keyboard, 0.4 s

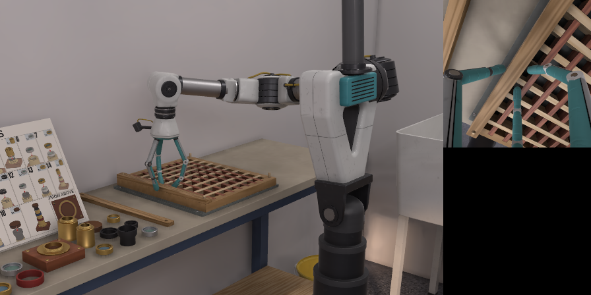R -166 644 1950, -3 100 -2, 62 3 79, 43, tips 0 -30 199, 23 14 199, -23 14 199. Base. Camera 689, 0 26 97, 100 0 0

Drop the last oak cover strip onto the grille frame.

> a16 r23 s15 middle -1 0 0
